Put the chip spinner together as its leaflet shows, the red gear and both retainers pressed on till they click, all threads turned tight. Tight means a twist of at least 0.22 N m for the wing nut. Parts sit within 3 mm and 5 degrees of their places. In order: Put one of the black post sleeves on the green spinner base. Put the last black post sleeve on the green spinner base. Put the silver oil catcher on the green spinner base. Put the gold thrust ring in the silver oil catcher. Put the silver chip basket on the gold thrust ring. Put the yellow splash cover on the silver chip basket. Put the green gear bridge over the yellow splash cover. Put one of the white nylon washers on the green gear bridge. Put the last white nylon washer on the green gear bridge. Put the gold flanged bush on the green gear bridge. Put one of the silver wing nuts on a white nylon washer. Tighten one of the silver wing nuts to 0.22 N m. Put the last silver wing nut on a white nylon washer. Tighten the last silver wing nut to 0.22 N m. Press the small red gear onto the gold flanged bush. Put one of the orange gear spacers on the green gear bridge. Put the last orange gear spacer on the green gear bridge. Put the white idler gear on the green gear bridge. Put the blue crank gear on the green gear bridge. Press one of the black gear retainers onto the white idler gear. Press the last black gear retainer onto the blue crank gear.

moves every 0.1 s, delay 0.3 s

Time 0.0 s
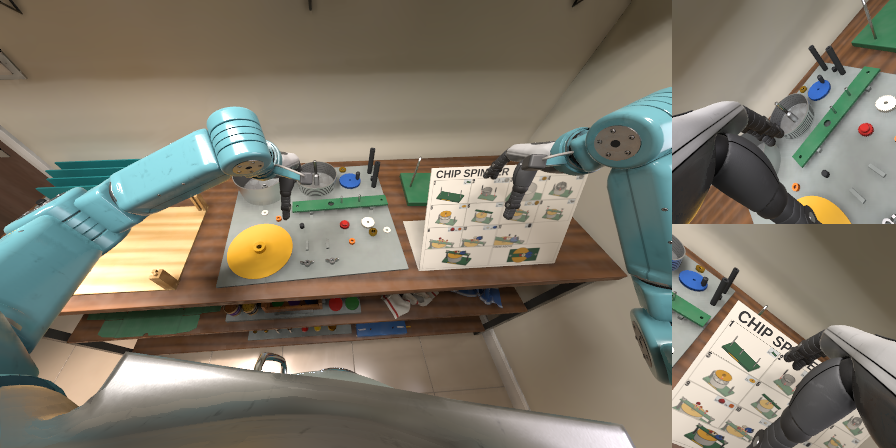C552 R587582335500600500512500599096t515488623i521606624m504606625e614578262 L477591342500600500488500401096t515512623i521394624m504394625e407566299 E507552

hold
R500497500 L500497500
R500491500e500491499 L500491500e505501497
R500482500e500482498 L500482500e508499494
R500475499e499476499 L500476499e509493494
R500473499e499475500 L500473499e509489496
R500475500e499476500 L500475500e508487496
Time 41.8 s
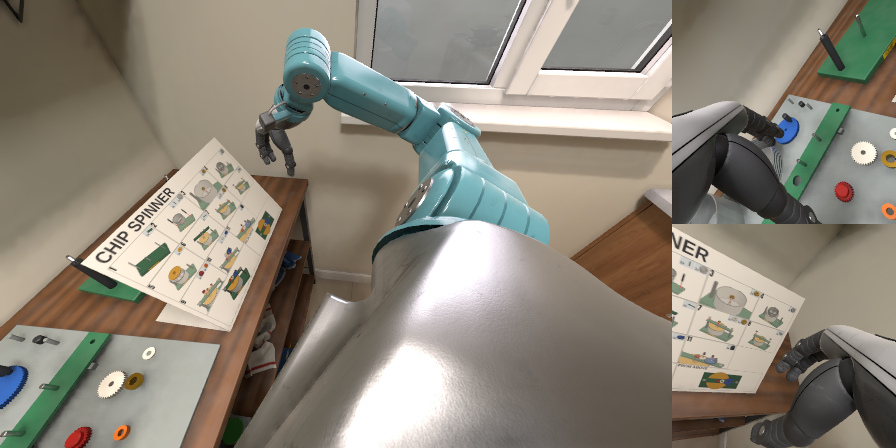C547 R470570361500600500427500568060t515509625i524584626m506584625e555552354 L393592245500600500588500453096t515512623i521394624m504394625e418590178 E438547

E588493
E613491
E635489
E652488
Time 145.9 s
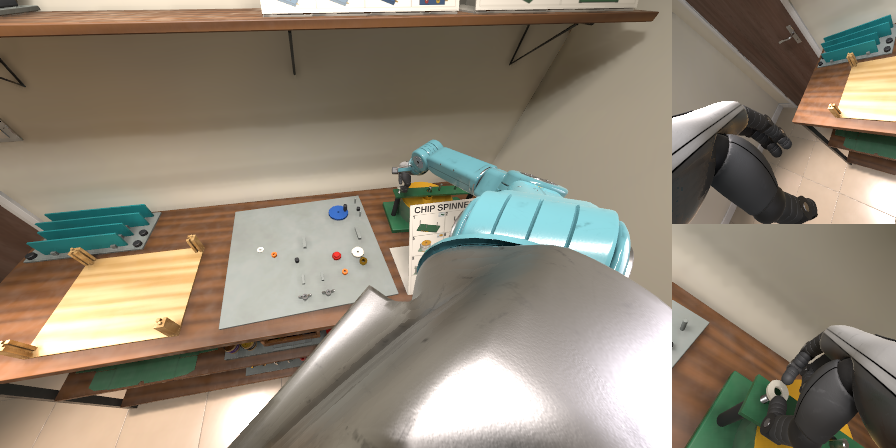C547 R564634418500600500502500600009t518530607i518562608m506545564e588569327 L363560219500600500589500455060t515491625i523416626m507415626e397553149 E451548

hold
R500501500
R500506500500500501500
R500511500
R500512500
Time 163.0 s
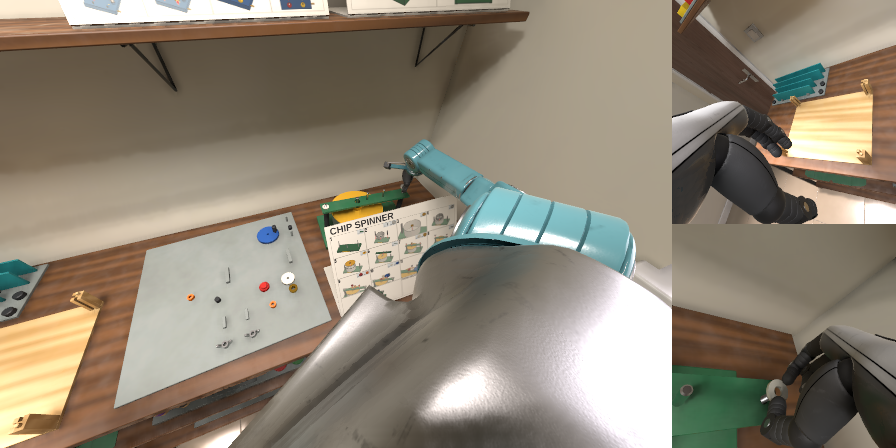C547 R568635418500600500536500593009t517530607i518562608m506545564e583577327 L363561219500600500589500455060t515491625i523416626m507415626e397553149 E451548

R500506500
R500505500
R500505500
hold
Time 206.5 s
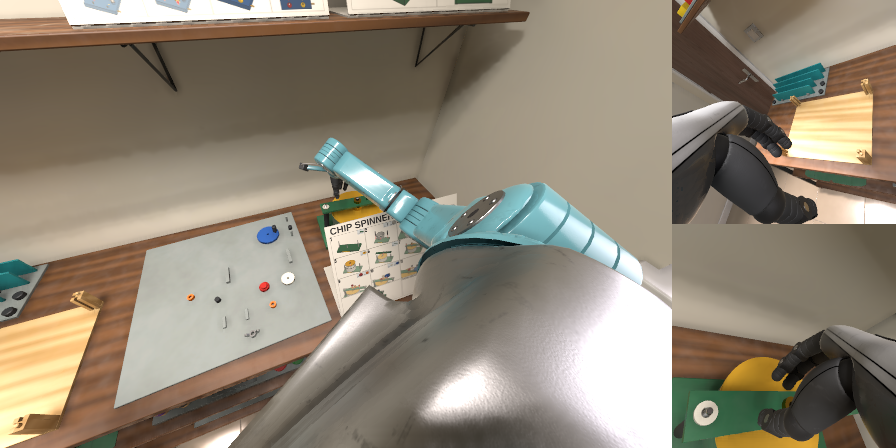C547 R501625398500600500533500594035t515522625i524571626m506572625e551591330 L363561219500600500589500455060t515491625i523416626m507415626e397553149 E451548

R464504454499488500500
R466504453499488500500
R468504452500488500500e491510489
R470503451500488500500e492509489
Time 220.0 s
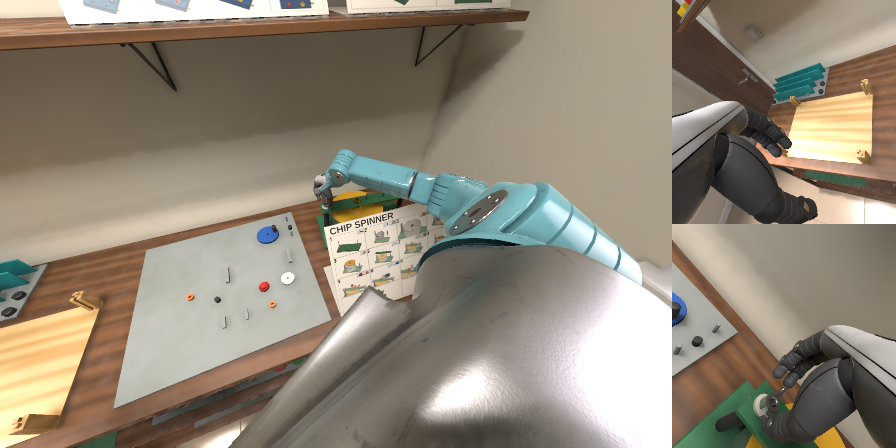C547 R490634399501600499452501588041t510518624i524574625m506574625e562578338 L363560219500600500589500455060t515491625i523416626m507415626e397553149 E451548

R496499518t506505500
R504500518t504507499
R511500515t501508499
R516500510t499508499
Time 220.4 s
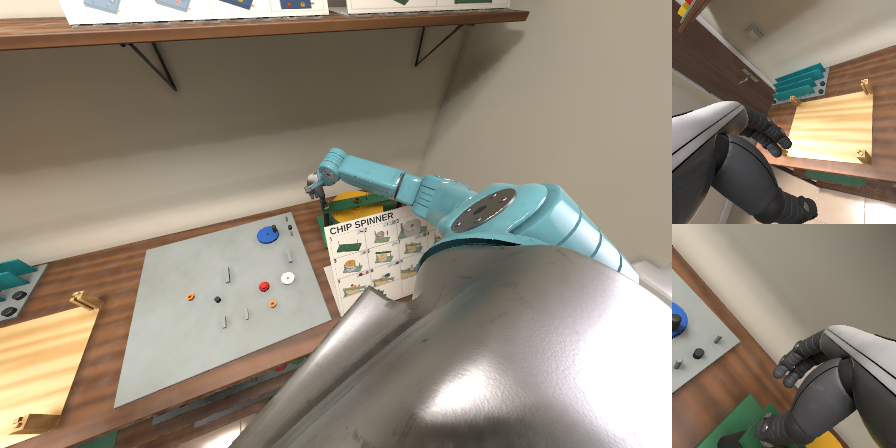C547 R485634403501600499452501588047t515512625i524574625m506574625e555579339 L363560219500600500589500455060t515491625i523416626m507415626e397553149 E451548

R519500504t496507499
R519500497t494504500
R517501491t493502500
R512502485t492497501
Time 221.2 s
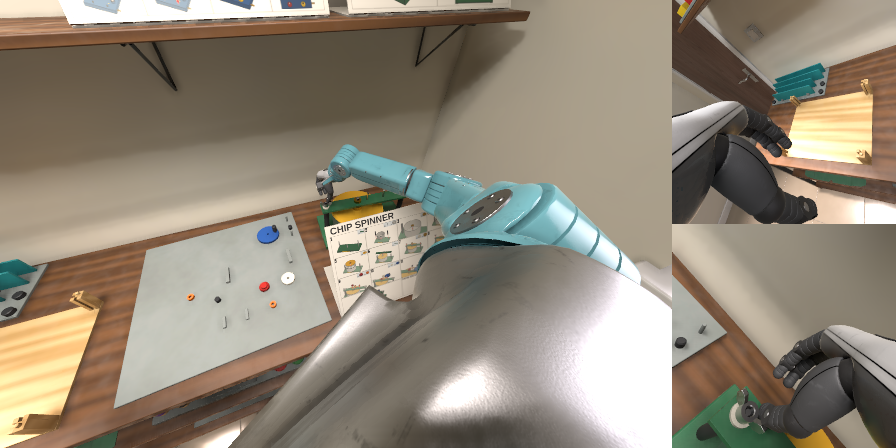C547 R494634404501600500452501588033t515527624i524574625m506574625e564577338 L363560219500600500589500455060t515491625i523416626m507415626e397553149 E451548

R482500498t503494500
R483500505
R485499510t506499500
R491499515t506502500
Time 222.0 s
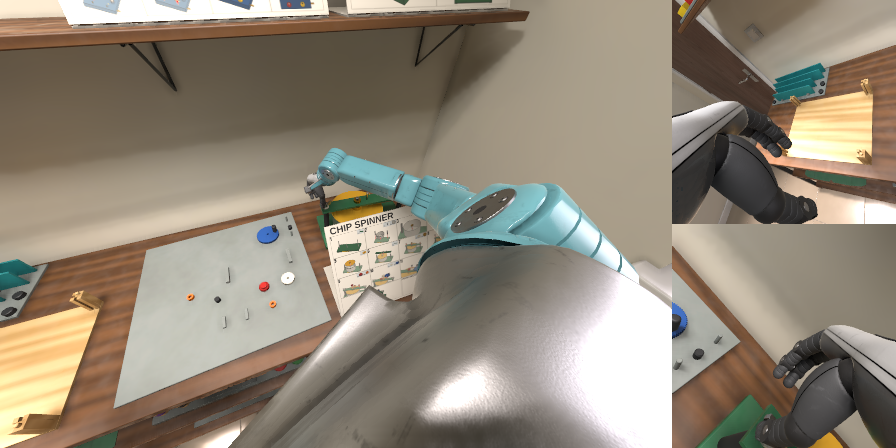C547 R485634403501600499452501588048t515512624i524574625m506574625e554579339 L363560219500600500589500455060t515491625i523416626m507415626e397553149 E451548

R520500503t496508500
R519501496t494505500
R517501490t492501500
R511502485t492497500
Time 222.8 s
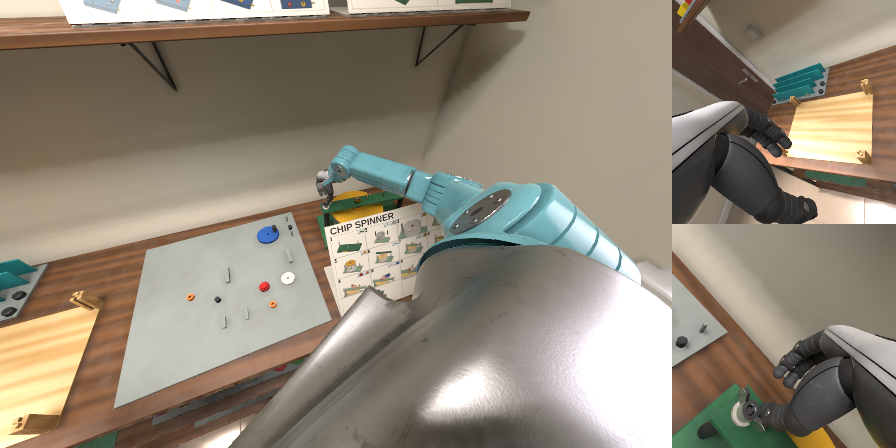C547 R494634403500600500452500588031t514528624i524574625m506574625e564577338 L363560219500600500589500455060t515491625i523416626m507415626e397553149 E451548

R482500498t503494501
R483500505t505496500
R486500512t506499500
R492500516t507502500
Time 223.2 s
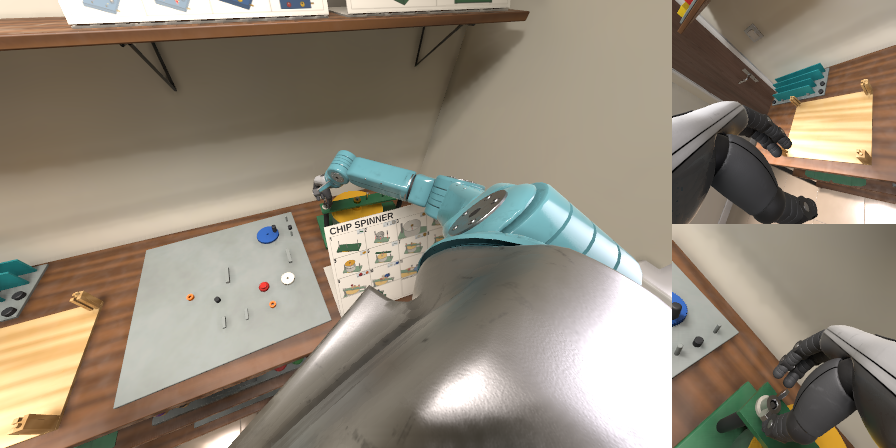C547 R490635399501600499452501588042t509518624i524574625m506574625e561579337 L363560219500600500589500455060t515491625i523416626m507415626e397553149 E451548

R498500518t506506500
R506499517t504508500
R512499515t501510500
R518500509t498509500
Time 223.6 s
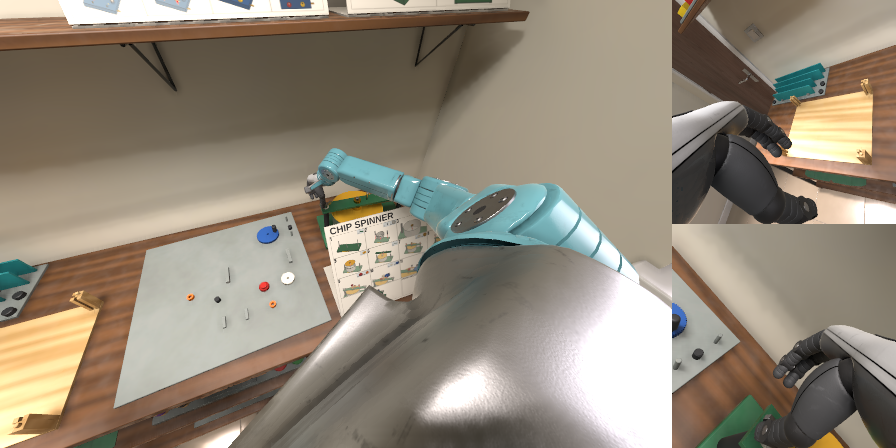C547 R485635404501600499452501588048t515511624i524574625m506574625e554580339 L363560219500600500589500455060t515491625i523416626m507415626e397553149 E451548

R520500504t494508499
R515501501t492505499
Rt491501500
Rt492498500
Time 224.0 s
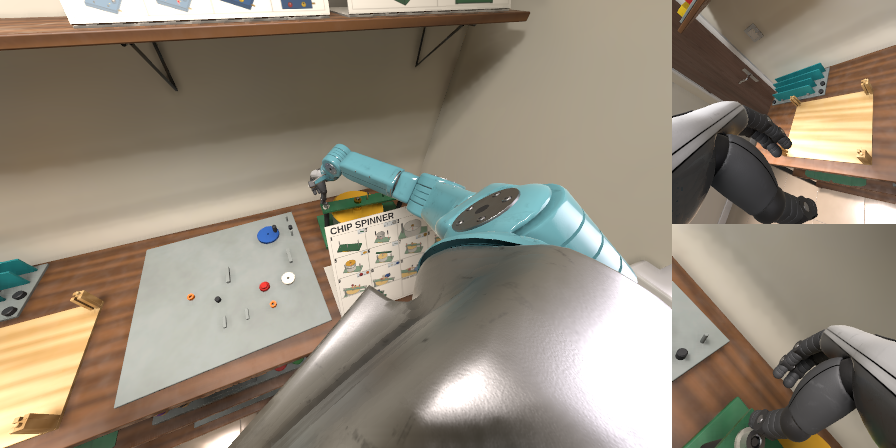C547 R490635408500600499452501588038t522521624i524574625m506574625e557578339 L363560219500600500589500455060t515491625i523416626m507415626e397553149 E451548

R502501500t494496500
Rt496495500
Rt497494500
Rt499494501
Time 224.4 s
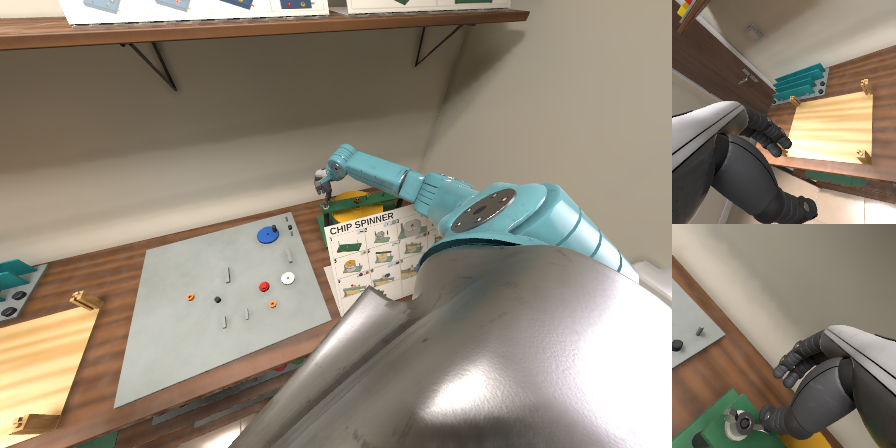C547 R492635408501600499452501588034t515525624i524574625m506574625e558578339 L363560219500600500589500455060t515491625i523416626m507415626e397553149 E451548

Rt499494501
R502500498t500494501
R506500493
R508500487t501496500
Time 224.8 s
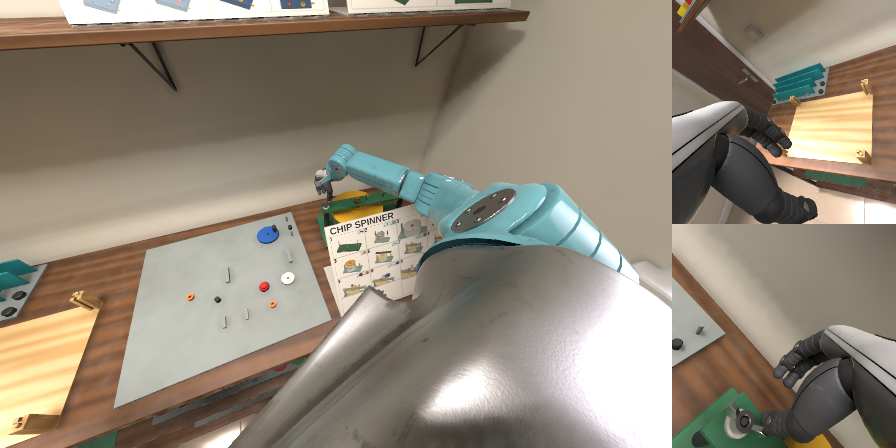C547 R492635408501600499452501588038t512521624i524574625m506574625e558578339 L363560219500600500589500455060t515491625i523416626m507415626e397553149 E451548

R505501483t501496500
R499501482t502496500
R491500485
R486500489t503499500
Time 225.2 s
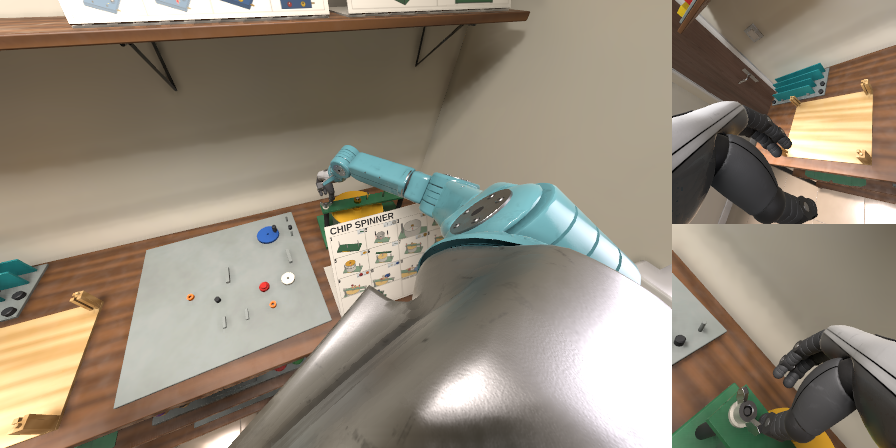C547 R495635404501600500452501588040t513519624i524574625m506574625e563578338 L363560219500600500589500455060t515491625i523416626m507415626e397553149 E451548

R483500495t504500500
R484500500
R486499505t505502501
R489499507
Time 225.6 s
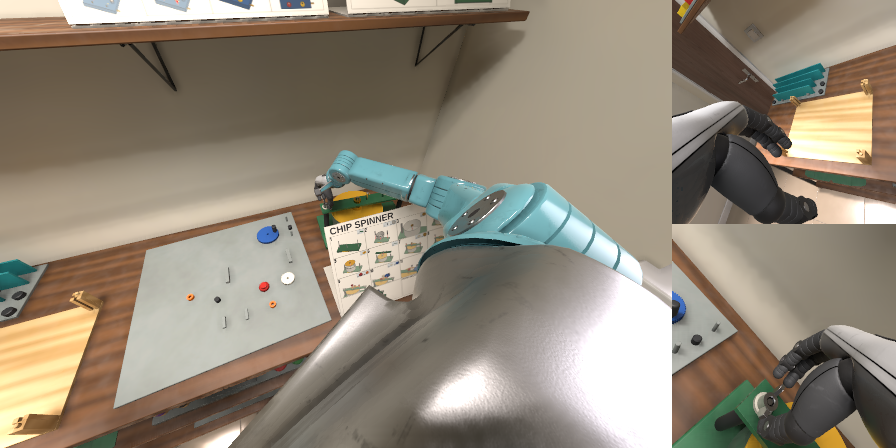C547 R491635399501600500452501588043t512516624i524574625m506574625e562579337 L363560219500600500589500455060t515491625i523416626m507415626e397553149 E451548

R492499508t506505500
R494500508t506509500
R496500508t506511499
R497500508t506514499
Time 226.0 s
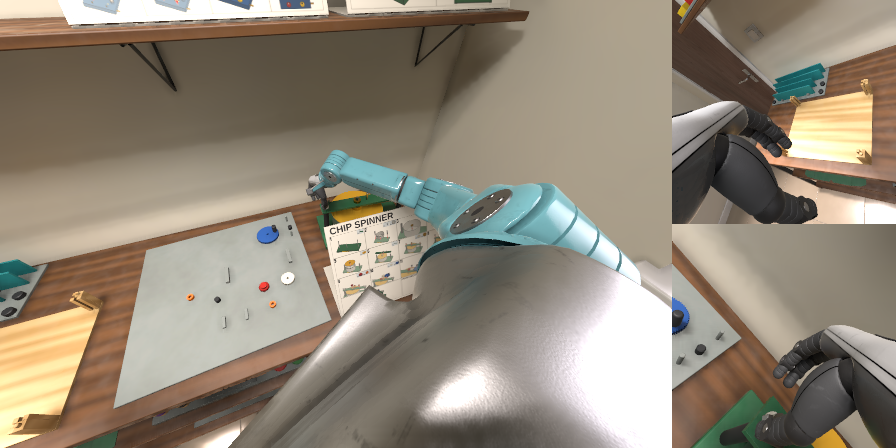C547 R487635401501600499452501588048t513511625i524574625m506574625e557580338 L363560219500600500589500455060t515491625i523416626m507415626e396553149 E451548

Rt505517499
Rt504519498
Rt504521498
Rt504523497
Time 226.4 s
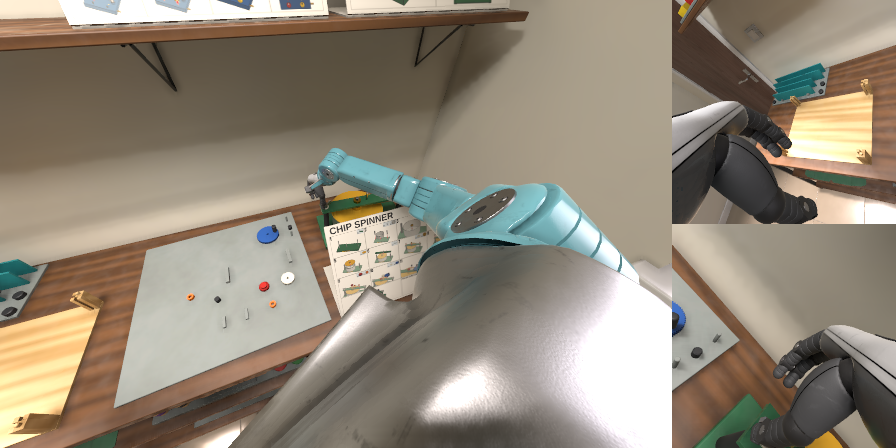C547 R486635403501600499452502588051t516508625i524574625m506574625e555580339 L363560219500600500589500455060t515491625i523416626m507415626e396553149 E451548

Rt504524497
Rt503525497
Rt503526496
Rt503527496
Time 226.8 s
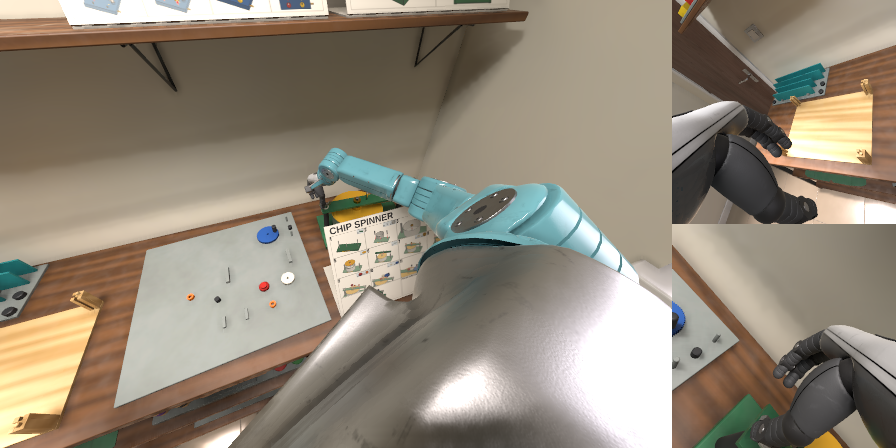C547 R486635403501600499452502588049t516511625i524574625m506574625e555580339 L363560219500600500589500455060t515491625i523416626m507415626e396553149 E451548

Rt503527495
R497499506t503528495
hold
R497499507t503529494
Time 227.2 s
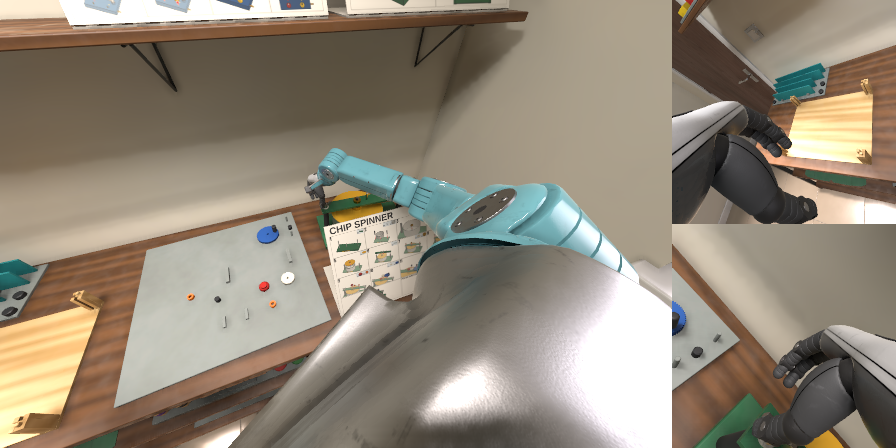C547 R486635403501600499452502588046t516514625i524574625m506574625e555580339 L363560219500600500589500455060t515491625i523416626m507415626e396553149 E451548

Rt503529494
Rt503530493
Rt503530493
Rt503531493
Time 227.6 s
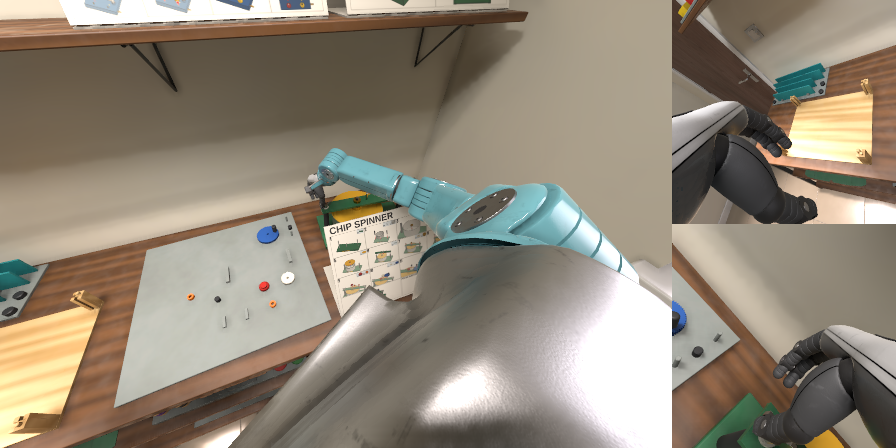C547 R486635403501600498452502588044t516515625i524574625m506574625e555580339 L363560219500600500589500455060t515491625i523416626m507415626e396553149 E451548

Rt502531492
Ri500501500m500501500
R497498506t502525494i500507500m500507500
R496498503t502523495
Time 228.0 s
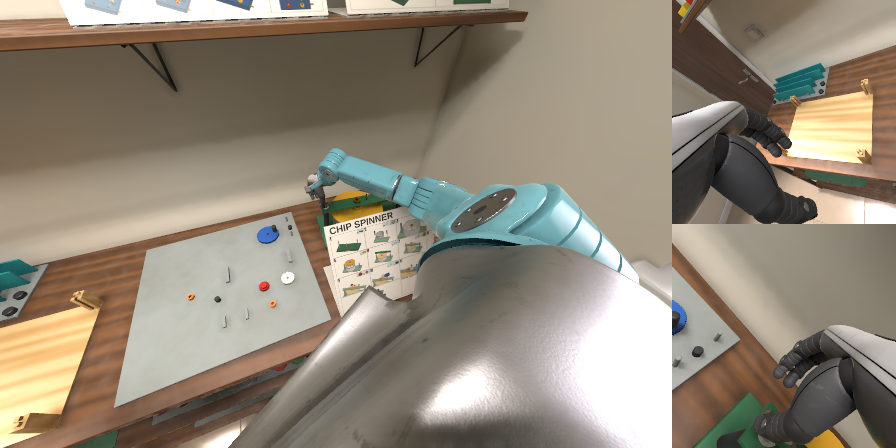C547 R486635403501600498452502588043t516516625i524574625m506574625e555580339 L363560219500600500589500455060t515491625i523416626m507415626e396553150 E451548

R496498501t502521495
R497498500t502520495e504497500
R499498500t502517496
Rt502514497
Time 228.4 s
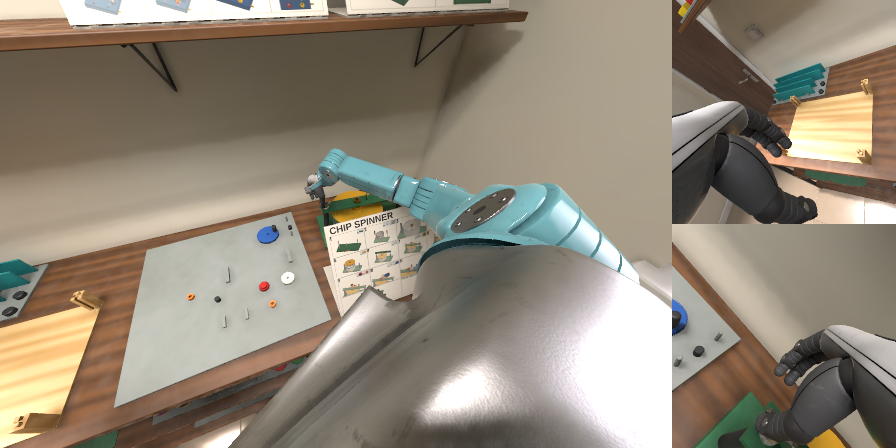C547 R486635402501600499452502588046t515519624i524580625m506580625e556581338 L363560219500600500589500455060t515491625i523416626m507415626e396553149 E451548

Rt502511498
Rt501508498
Rt501506499
Rt501504499
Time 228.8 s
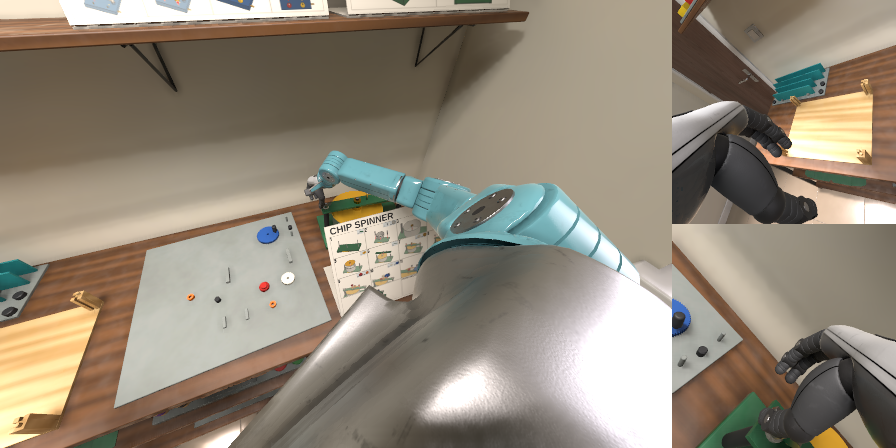C547 R486636400501600499452501588043t516523623i524581625m506581625e557580338 L363560219500600500589500455060t515491625i523416626m507415626e397553149 E451548

Rt501503500
Rt501502500
Rt500501500
Rt500499500
Rt500498500
Rt499500500i500498500m500498500
R501499499t500494500i500504500m500504500
R503498496t499489500i500506500m500507500
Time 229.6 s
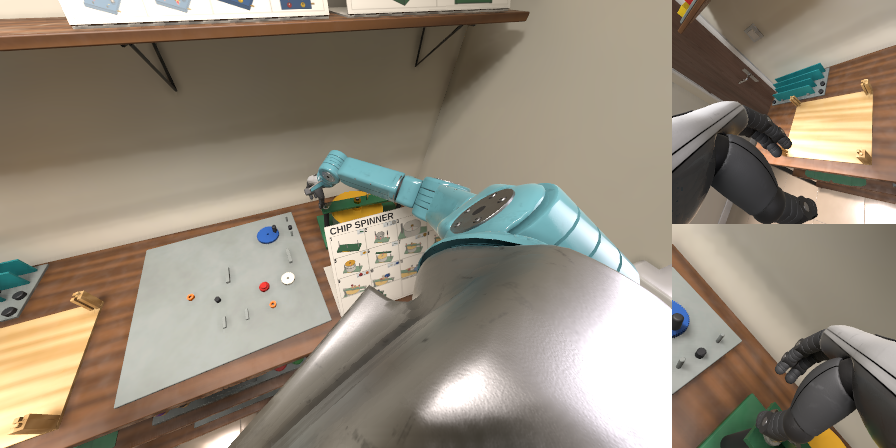C547 R486635401501600499452501588047t516519624i524581625m506581625e557580338 L363561219500600500589500455060t515491625i523416626m507415626e397553149 E451548

R503491495t499488500m500507500
R502482497t500492500i500504500
R494479491500499500500t500497500
R484484478500498500500t500503500i500499500m500499500
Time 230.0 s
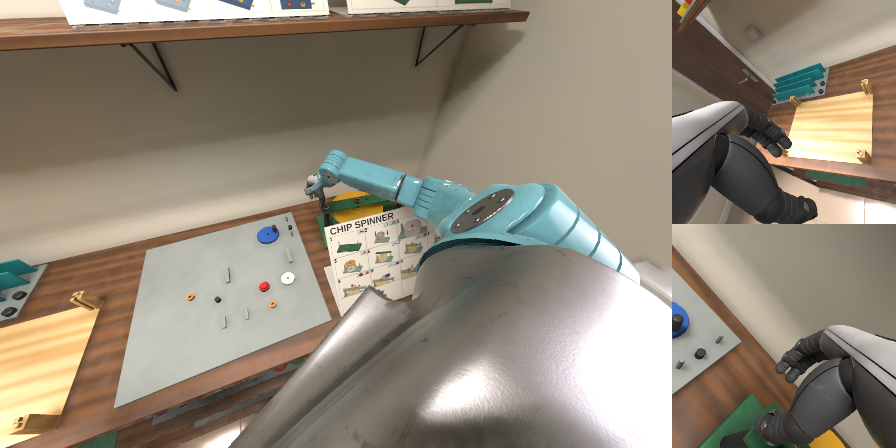C547 R486634400501600499452501588059t515511624i524585625m506585625e559579338 L363561219500600500589500455060t515491625i523416626m507415626e397553149 E451548

R476494466500497500500t500507500i500494500m500494500
R471503460500497500500
R470509459500497500500t500505500i500495500m500495500
R470510459500497500500t500505500i500495500m500495500
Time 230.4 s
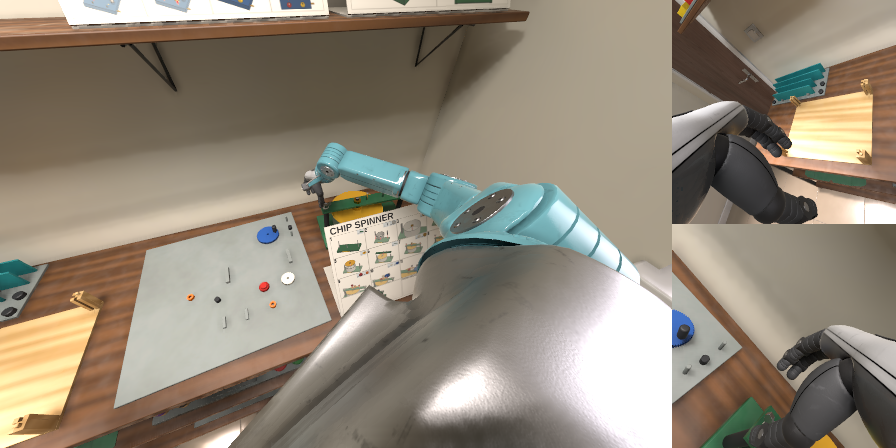C547 R482627394500600500451500587064t515508624i524587625m506587625e559579338 L363561219500600500589500455060t515491625i523416626m507415626e397553149 E451548

R470511458500497500500t500501500i500499500m500499500
R469511458500496500500t500506500i499497500m500496499
R470511457499496500500t500499500i500499500m500499500e479514491
R471510457499497500500t500505500i500496500m500496500e479514490
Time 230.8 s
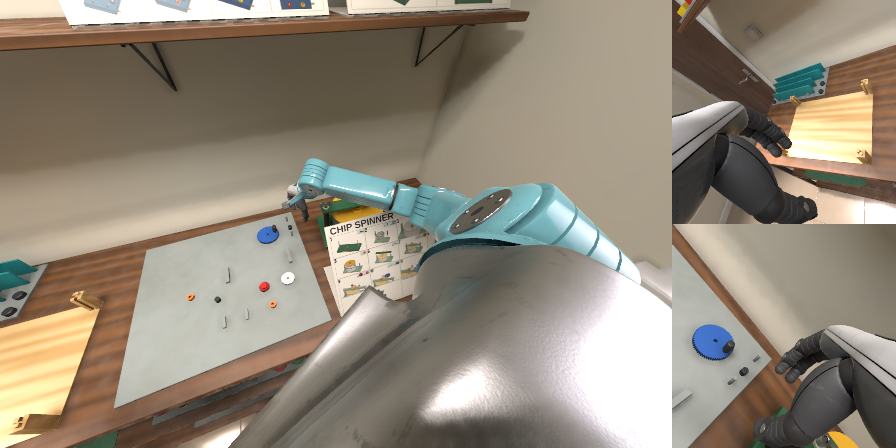C547 R470630376500600500447500585050t515515624i524580625m506580625e553586335 L363561219500600500589500455060t515491625i523416626m507415626e397553149 E451548

R471512458500497500500t500499500i501500500m500500501e478515488
R472515458500497500500t500506500i500497500m500498500
R474520460500497500500t500499500i500501500m500501500
R476528463500497500500
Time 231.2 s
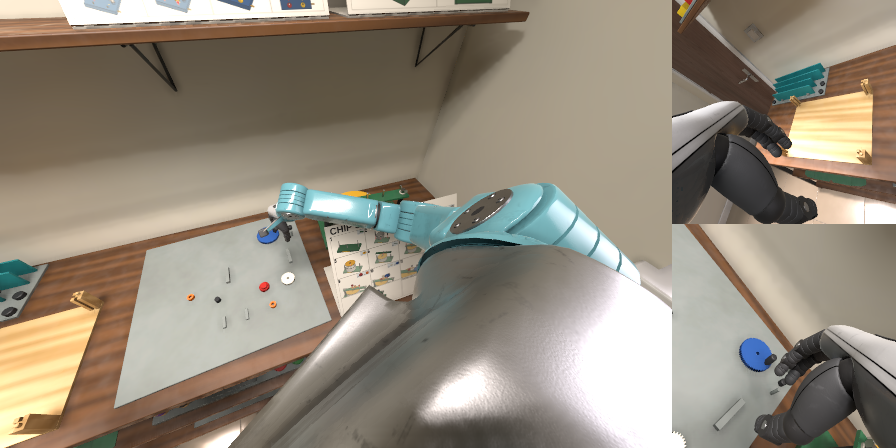C547 R458635359500600500443500582045t515517624i524577625m506577625e543593330 L363561219500600500589500455060t515491625i523416626m507415626e397553149 E451548

R480533470500497501500i500501500
R485534477500497501500
R490531484
R493526489500499500500m500499500
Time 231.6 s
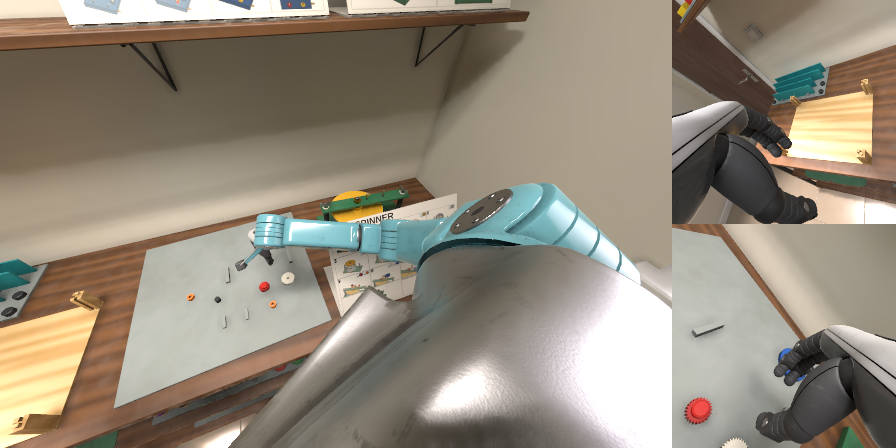C547 R447645343500600500439500580045t515517624i524577625m506578625e535599322 L363560219500600500589500455060t515491625i523416626m507415626e397553149 E451548

R496517494
hold
hold
hold
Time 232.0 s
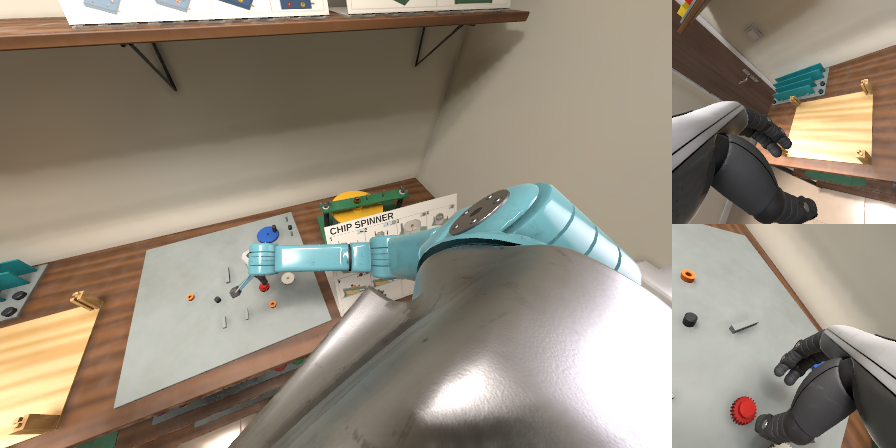C547 R443657336500600500438500578046t515517624i524578625m506578625e532602317 L363560219500600500589500455060t515491625i523416626m507415626e397553149 E451548

R501511500
R502521500500499500500
R502524500
R501520501
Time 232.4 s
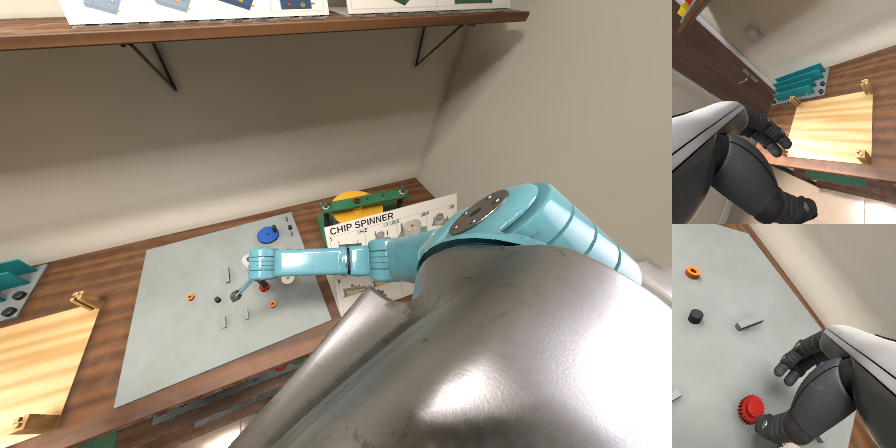C547 R443658336500600500438500578046t515517624i524578625m506577625e532603317 L363560219500600500589500455060t515491625i523416626m507415626e397553149 E451548

R500516500e498500498
R500512500
R500508500
R500505500
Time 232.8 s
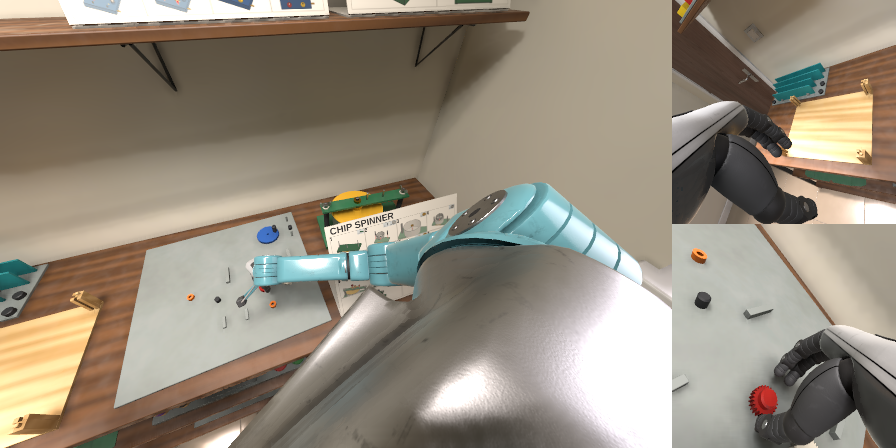C547 R443667336500600500437500578046t515517624i524578625m506577625e531604315 L363560219500600500589500455060t515491625i523416626m507415626e397553149 E451548

R500503500
hold
Rm500501500
Rt500502500i500497500m500498500
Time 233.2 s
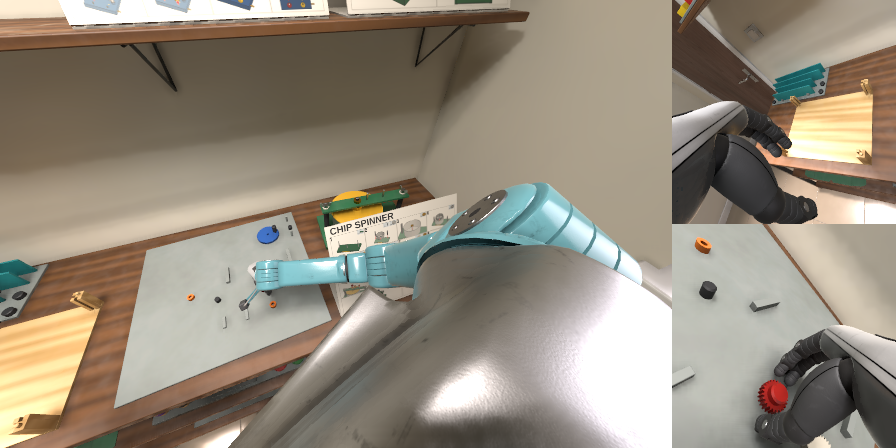C547 R443670336500600500437500578046t515517624i524577625m506576625e530604314 L363561219500600500589500455060t515491625i523416626m507415626e397553149 E451548

Rt500505500i500495500m500495500
hold
Ri500495500m500495500
Rt500504500i500495500m500495500
Rt500504500i500495500m500495500
Rt500505500i500495500m500495500
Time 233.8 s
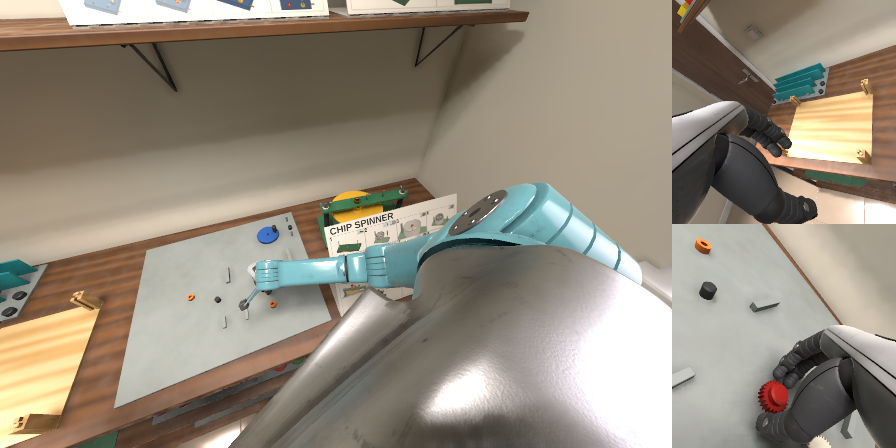C547 R443670336500600500437500578038t515519624i524573625m506572625e530604314 L363561219500600500589500455060t515491625i523416626m507415626e397553149 E451548

Rt500505500i500495500m500495500
Rt500506500i500495500m500495500
Rt500506500i500495500m500495500
Rt500507500i500495500m500495500
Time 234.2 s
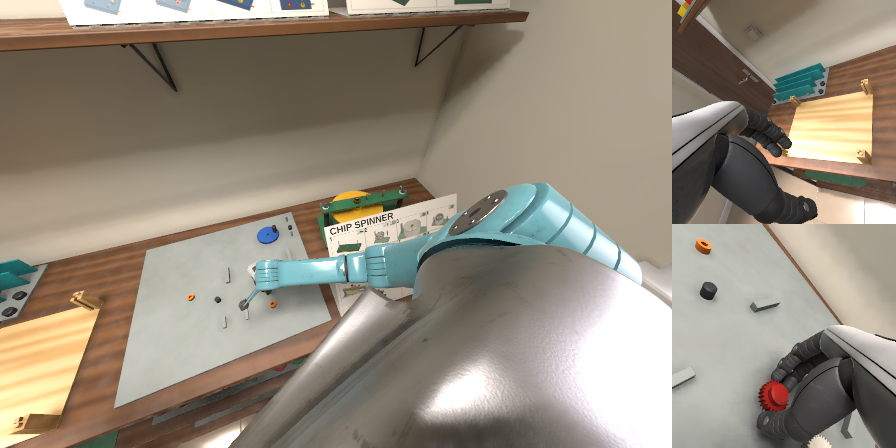C547 R443670336500600500437500578031t515521625i524567625m506566625e530604314 L363561219500600500589500455060t515491625i523416626m507415626e397553149 E451548

Rt500504500i500495500m500498500
Rt500503499m500501500
Rt501514497i499496499m500495498
Rt502524494i498492497m500491496
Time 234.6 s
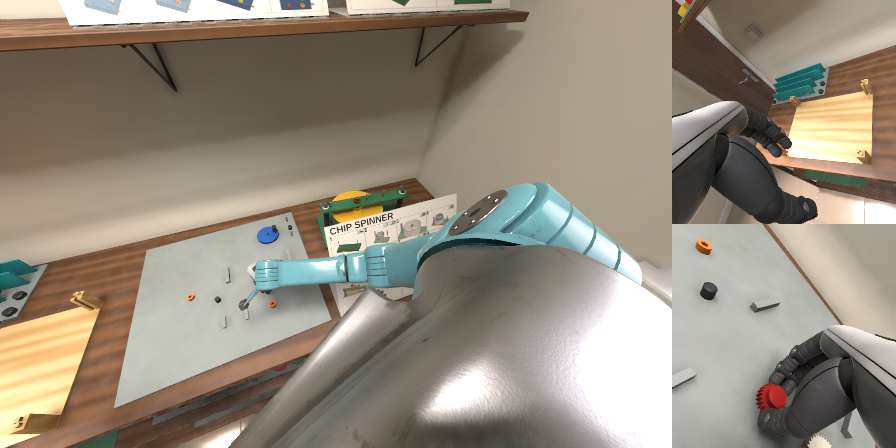C547 R443670336500600500437500578025t515522625i524562626m506562626e530604314 L363561219500600500589500455060t515491625i523416626m507415626e397553149 E451548

Rt503531490i497488495m499487494
hold
Ri498486495m499487494
hold
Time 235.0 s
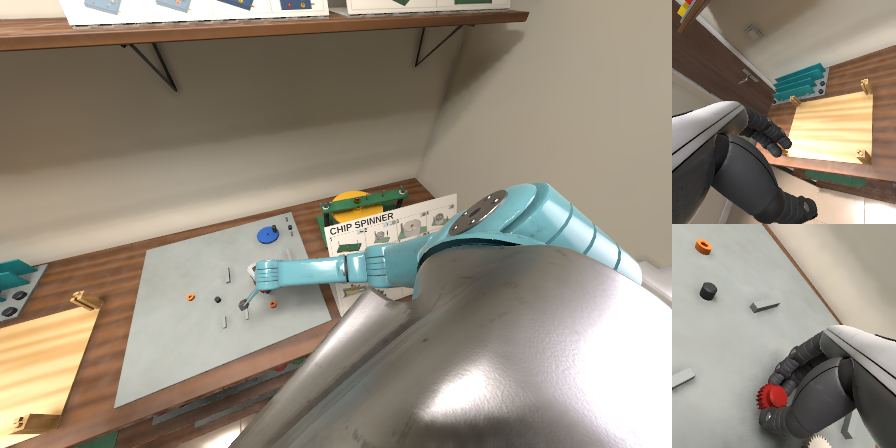C547 R443670336500600500437500578022t514525625i524562626m506561625e530604314 L363561219500600500589500455060t515491625i523416626m507415626e397553149 E451548

hold
hold
R501489500500501500500
R500475500500502500500
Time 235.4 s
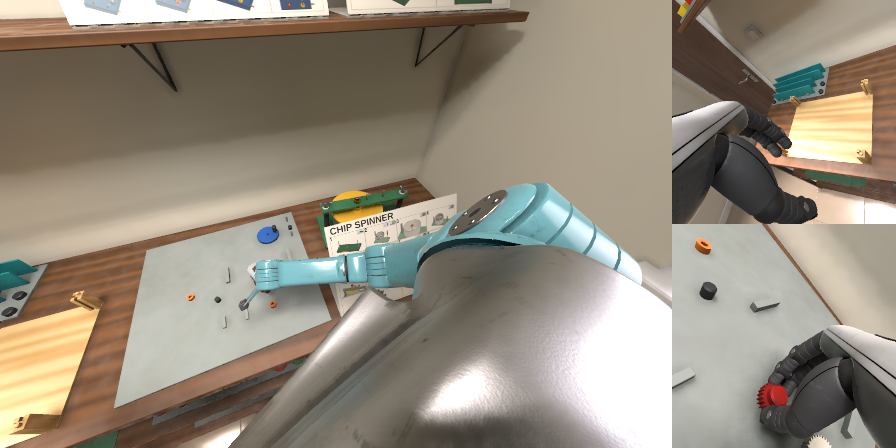C547 R443670336500600500437500578021t514526624i525561625m506561625e530604314 L363561219500600500589500455060t515491625i523416626m507415626e397553149 E451548

R500460501500503500500
R500453501500504500500
R500448500500505500500e499492512
R500445500500506500500
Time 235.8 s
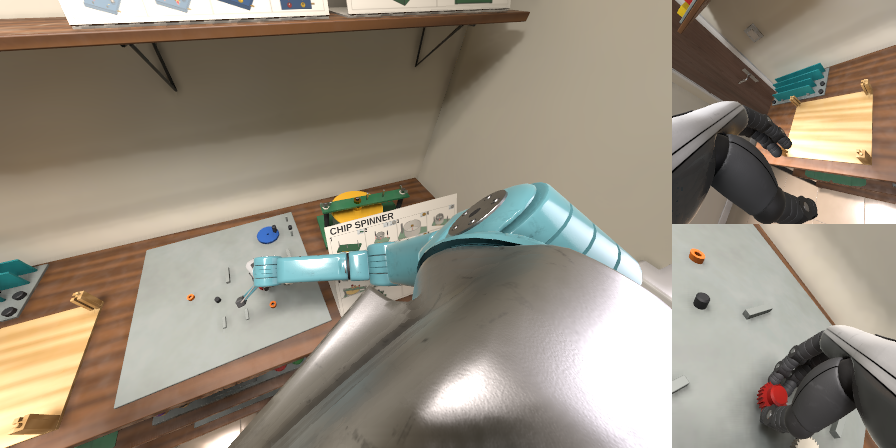C547 R443661336500600500439500579021t514526624i525561625m506561625e532603316 L363561219500600500589500455060t515491625i523416626m507415626e397553149 E451548

R500444500500506499500
R501444501500506499500
R504445504500505499500
R511448508500505500500e493487515
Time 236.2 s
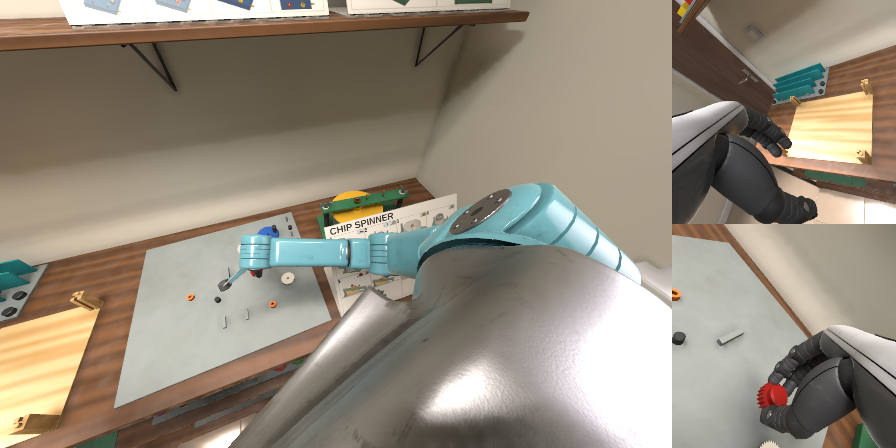C547 R444639336499600500445499584021t514526624i525561625m506561625e530600320 L363561219500600500589500455060t515491625i523416626m507415626e397553149 E451548

R523459516499506500500e507487517
R534471525499506499500
R541485531500506499500t504527491i496485495
R544495532500506499500
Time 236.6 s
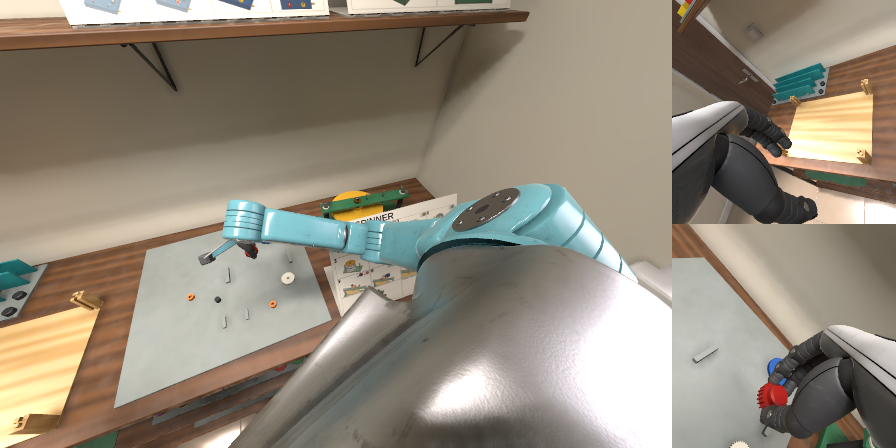C547 R448618340499600500452499588021t514526624i525561625m506561625e529595326 L363561219500600500589500455060t515491625i523416626m507415626e397553149 E451548

R545501533500506500500
R544502534500505500500
R543503535500505499500
R543503536500506499500e541483505
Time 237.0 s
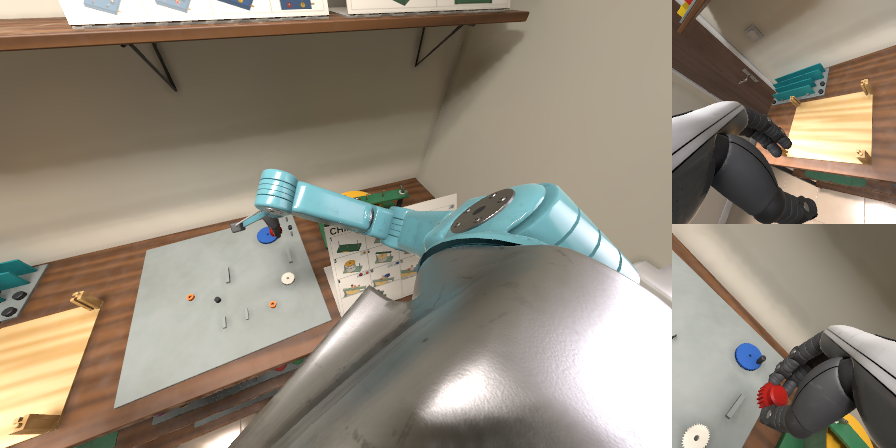C547 R466614353499600500460500592021t515526624i524562626m506561625e545592330 L363561219500600500589500455060t515491625i523416626m507415626e397553149 E451548

R542503537500506500500e540481504
R541502538500506500500e537480502
R540502538500506500500
R540503539501506499500
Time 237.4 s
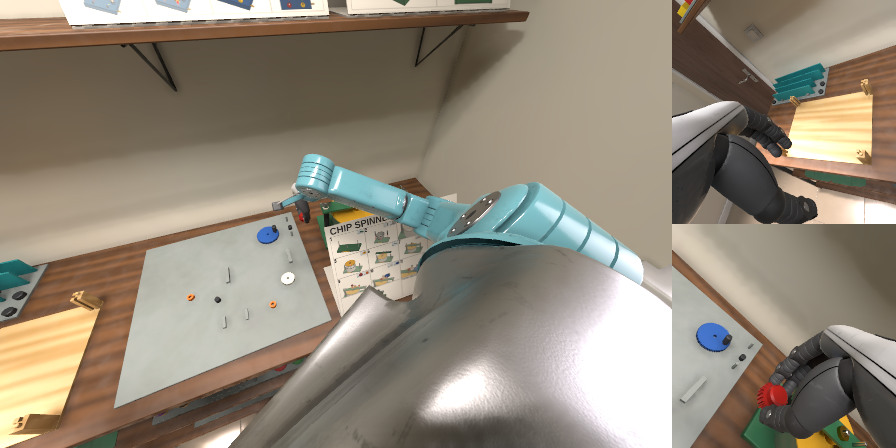C547 R484615368500600500467500594021t515526624i524562626m506561625e562586332 L363561219500600500589500455060t515491625i523416626m507415626e397553149 E451548

R539503540501506499500
R538503540500506500500
R538506540500505500500
R537511539500505500500
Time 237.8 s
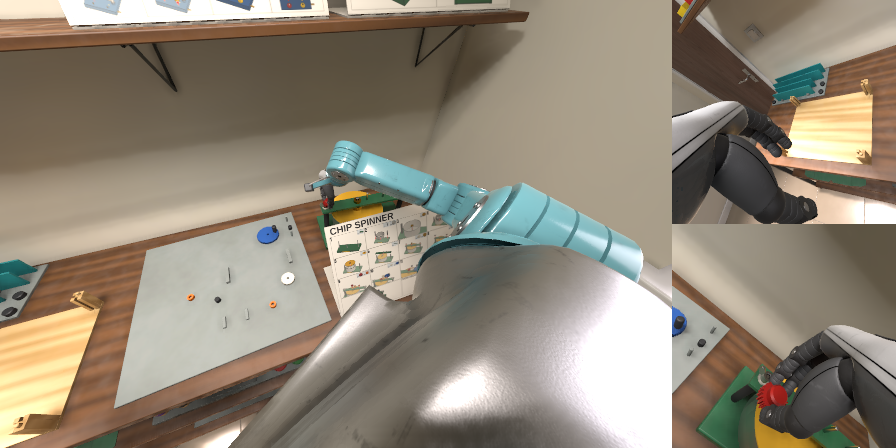C547 R501616384500600500475500597021t515526624i524562626m506561625e574578332 L363561219500600500589500455060t515491625i523416626m507415626e397553149 E451548

R533517534501505500500
R527521527501505500500
R520521519
R513519512
